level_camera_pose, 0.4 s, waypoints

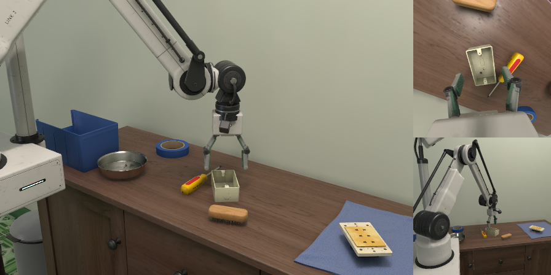R 57 496 1091, 0 100 0, -100 0 -6, 89. Base. Camera 576, 0 35 94, 100 -1 0
R514624523500600500400500494089 B500500500

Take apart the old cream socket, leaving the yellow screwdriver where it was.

R514634523500600500400500493086
